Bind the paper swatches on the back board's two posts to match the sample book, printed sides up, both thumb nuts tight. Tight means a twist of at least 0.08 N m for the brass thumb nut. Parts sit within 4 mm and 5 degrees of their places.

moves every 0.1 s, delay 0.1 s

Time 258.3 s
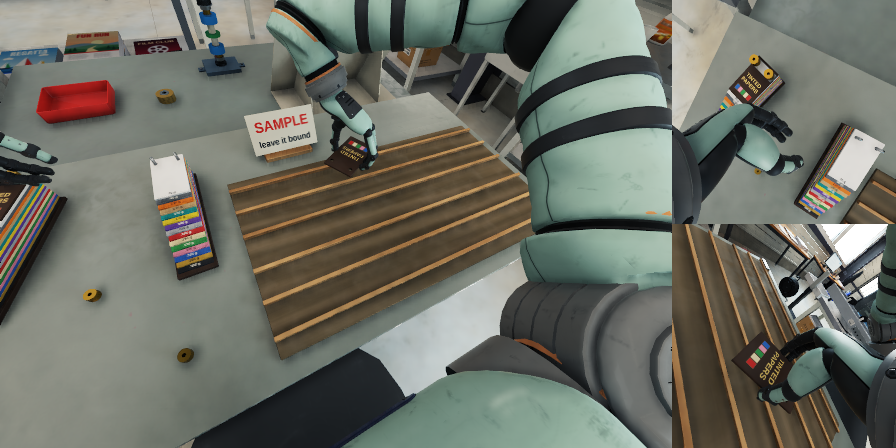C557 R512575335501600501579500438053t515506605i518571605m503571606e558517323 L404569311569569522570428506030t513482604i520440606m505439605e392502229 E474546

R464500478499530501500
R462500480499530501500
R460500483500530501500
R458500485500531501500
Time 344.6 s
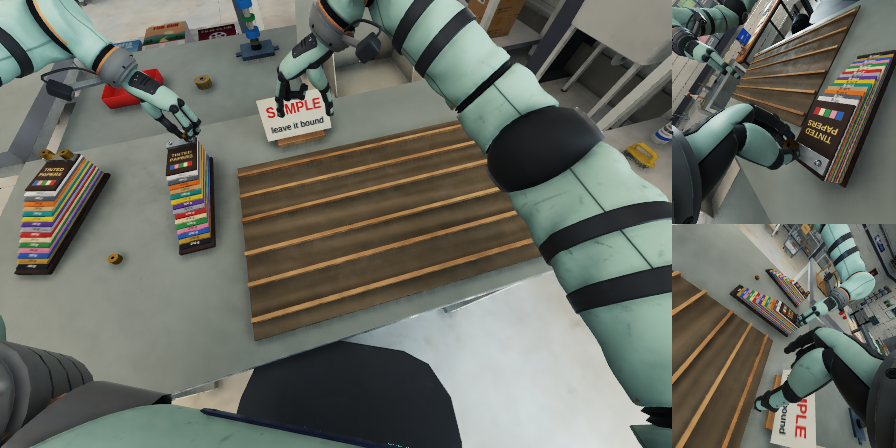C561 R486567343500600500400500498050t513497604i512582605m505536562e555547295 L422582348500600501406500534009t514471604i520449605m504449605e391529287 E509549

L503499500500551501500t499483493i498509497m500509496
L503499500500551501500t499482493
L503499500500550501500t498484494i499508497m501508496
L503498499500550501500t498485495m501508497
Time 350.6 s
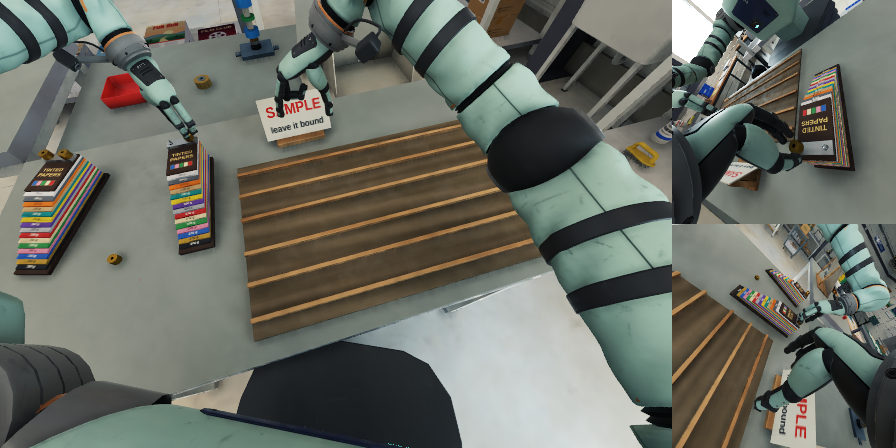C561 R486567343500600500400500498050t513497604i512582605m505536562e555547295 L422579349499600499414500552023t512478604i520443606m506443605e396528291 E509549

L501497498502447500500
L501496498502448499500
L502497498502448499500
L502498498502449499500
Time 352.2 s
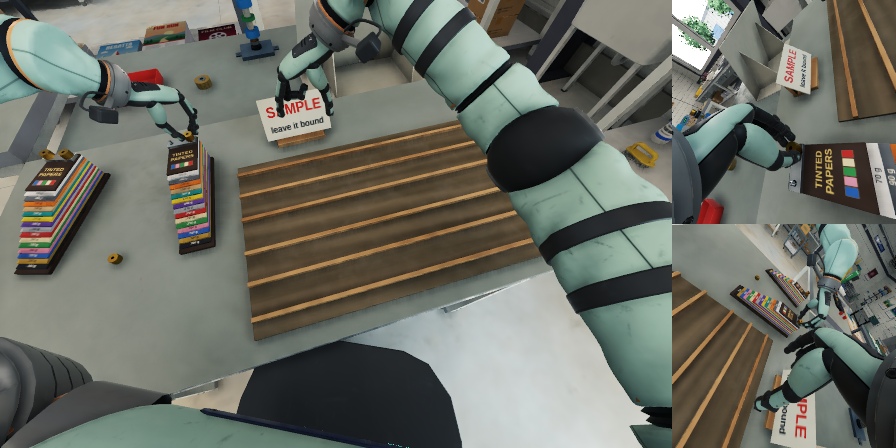C561 R486567343500600500400500498050t513497604i512582605m505536562e555547295 L423581348500600500441500419013t512475604i520450605m506448605e378524265 E509549

L502499499i499504499m500504499
L502499499500502500500t501491498i499504499m500504499
L501499499500519500500t501489497i499505498m500505498
L500499500500539501500t502488496
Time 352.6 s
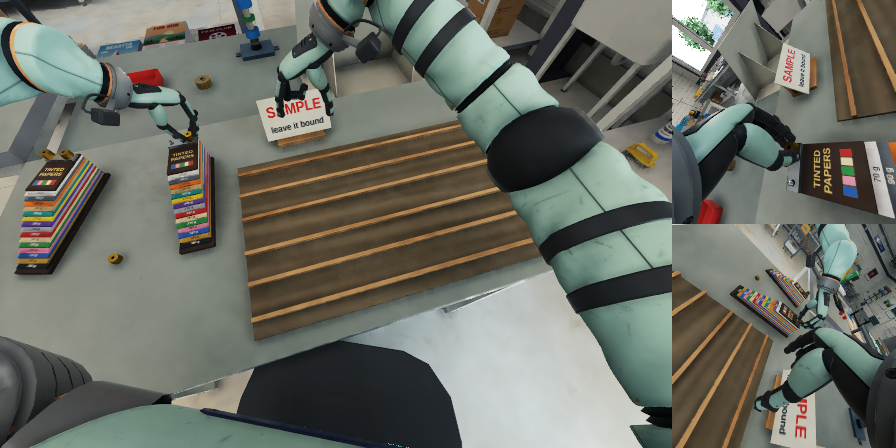C561 R486567344500600500400500498050t513497604i512582605m505536562e555547295 L423581348500600500440500420011t512474604i519451605m505449605e378524265 E509549

L500499500500548501500t501487496i499506498m500506497
L501499500500551500500t500486496e518510535
L501499501500551499500i499507498m500506498
L501499501500551500500
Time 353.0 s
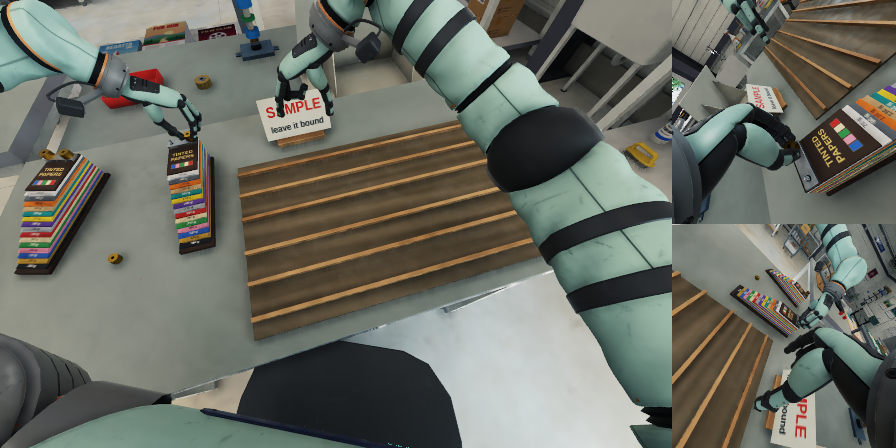C561 R486567344500600500400500498050t513497604i512582605m505536562e555547295 L423581348499600500403499474010t514473604i520451605m505450604e382527275 E509549

L501499500500551500500t499489496i499506498m500505498
L502499500500550500500t498492497i499505498m500504498
L502499500500550501500t498495499i499504499m500503499
L502499500500550501500t498495499
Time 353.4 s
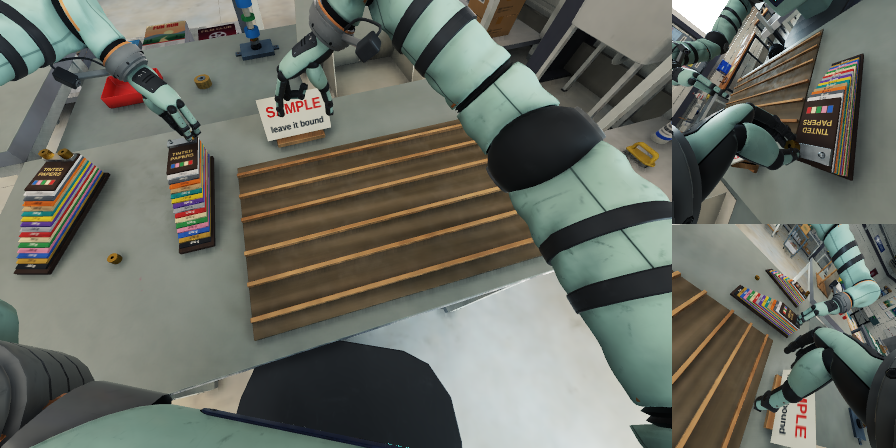C561 R486567343500600500400500498050t513497604i512582605m505536562e555547295 L423581349501600501418500557010t514472604i520450605m506449605e399529294 E509549

L502499500500550501500t498494498i499505498
L502499500500551501500i499504499
L502499500500551501500t498496499m500502499
L502498499500551501500t498495499m500503499
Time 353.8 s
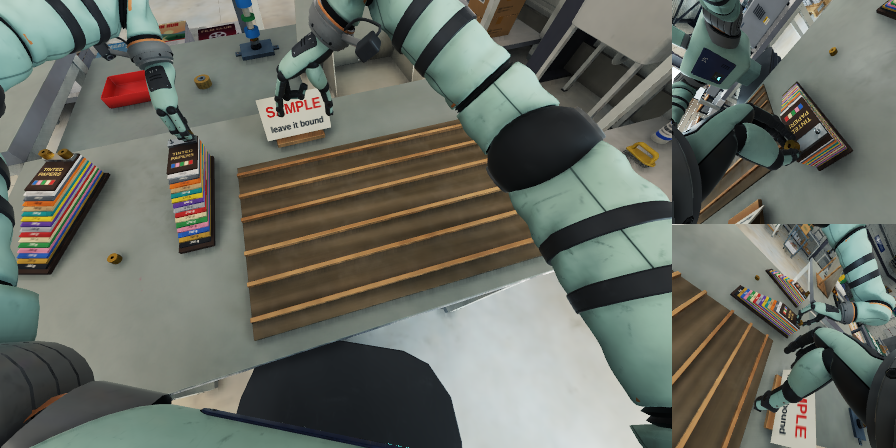C561 R486567343500600500400500498050t513497604i512582605m505536562e555547295 L423581349501600500472500596010t513473604i520450605m506449605e410526301 E509549

L502498498500551501500i499506498m500504498
L501499498500550501500i499505498
L501498498500551501500t498495499i500503499m500502499
L501498498500551501500t499496499
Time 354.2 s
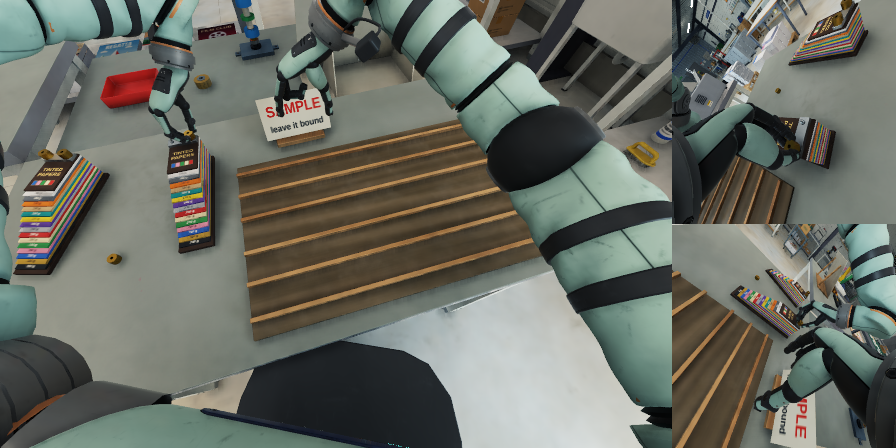C561 R486567343500600500400500498050t513497604i512582605m505536562e554547295 L423581349501600500546500589010t512473605i520451605m506449605e416518301 E509549

L501498498500550500500
L501498498500550500500t499496499i499502499m500501500
L501498498500551500500t499497499
L501498498500550500500
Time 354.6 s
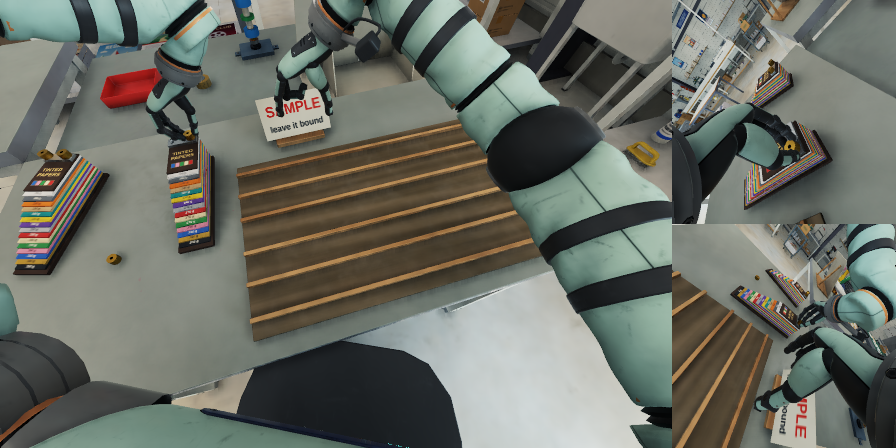C561 R486567343500600500400500498050t513497604i512582605m505536562e554547295 L423581349500600499595500531011t512474605i520451605m506449605e410511295 E509549

L501498497500550500500
L500498497500550499500t500494498i499503499m500502499
L500498498500550499500t500493498i499505499m500503499
L500498497500550500500t500491498m500504499
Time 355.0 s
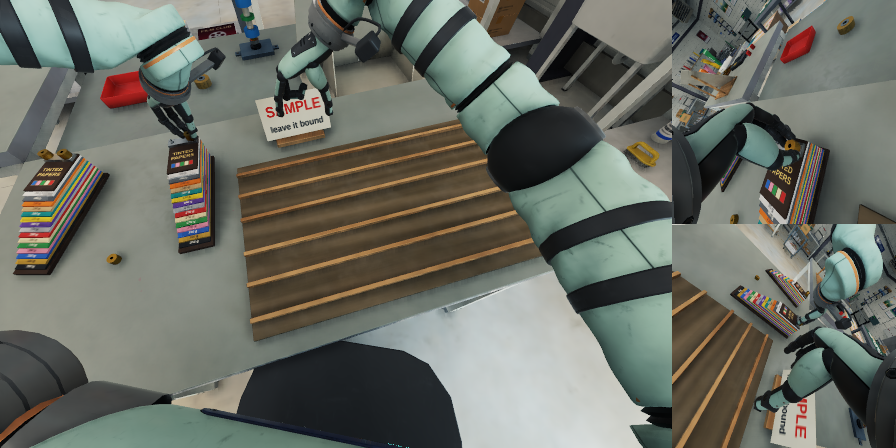C561 R486567343500600500400500498050t513497604i512582605m505536562e554547295 L423581348500600499585499447011t513473604i520450605m506449605e394510282 E509549

L500498497500551500500t500490497i499507498m499505498
L500498498500548499500m499504498
L499498498501530499500t499494498i499505498m500503499
L499498498501511499500t499496499
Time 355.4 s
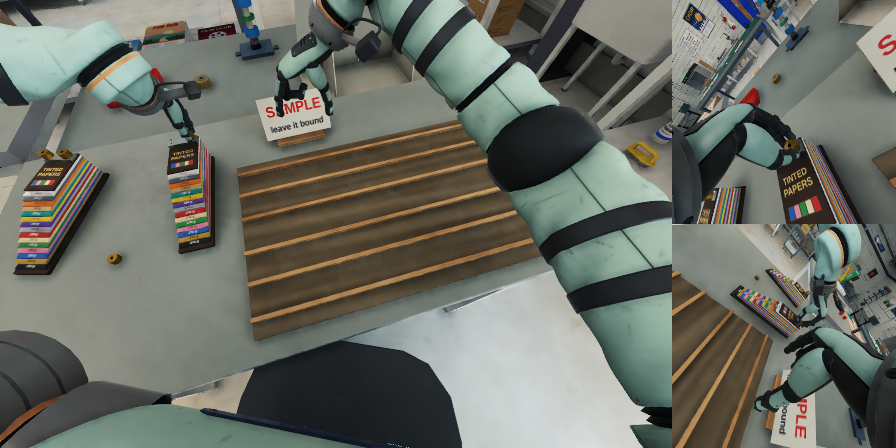C561 R486567343500600500400500498050t513497604i512582605m505536562e555547295 L423581348499600499529499404010t513472604i520450606m505449605e384515270 E509549

Li499504499m500502500
L501498499t499497499m500501499
Lt500498499i499503499m500501499
Lt500499500i500501500m500501500
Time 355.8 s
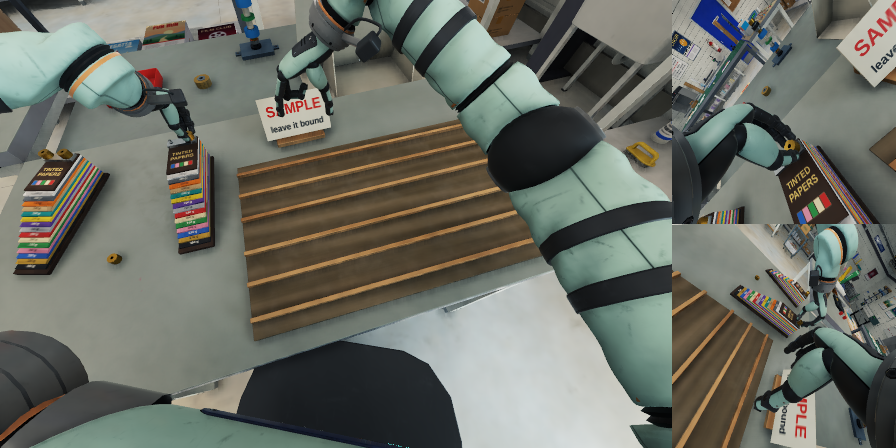C561 R486567343500600500400500498050t513497604i512582605m505536562e555547295 L423581348500600500525500403012t512474604i520450606m505449605e383515270 E509549

Lt501500500i500499500m500500501
Lt500501500i500499500m500499500
Lt500502500i500498500m500498500
Lt500502500i500497500m500497500
Lt500504500i500494500m500495500
Lt500503500
hold
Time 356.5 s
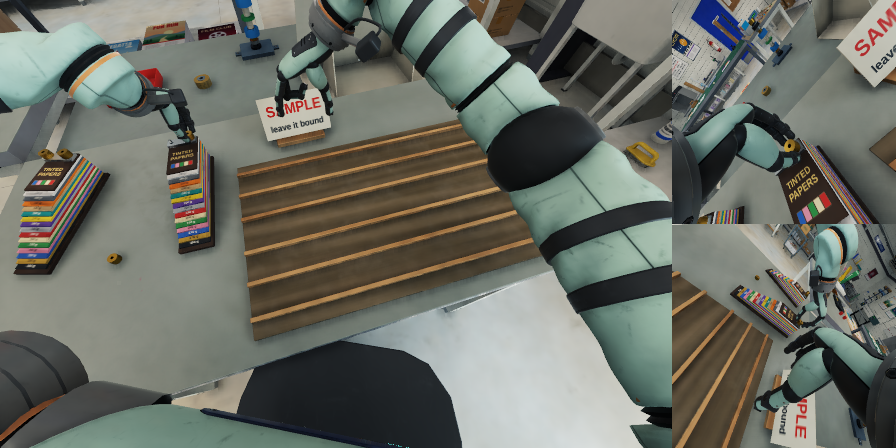C561 R486567343500600500400500498050t513497604i512582605m505536562e555547295 L423581348500600500525500403019t512477605i520446606m505445606e383515270 E509549

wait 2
Lt501500500
hold
L501494498500494500500
L501490498500486500500
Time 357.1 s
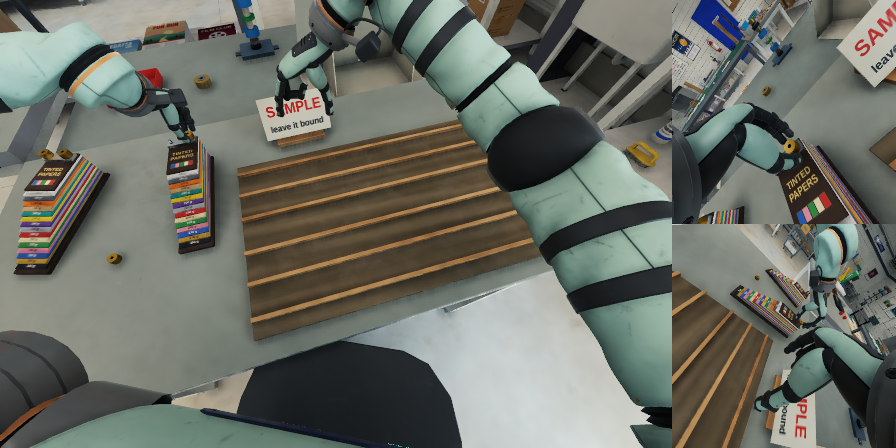C561 R486567343500600500400500498050t513497604i512582605m505536562e555547295 L423581348500600500529500404023t513479604i520443606m505443605e384515270 E509549

L502490499500471500500e518488520
L502493500500455501500e529483531
L501495500500448501500e536486536
L501497500500448501500
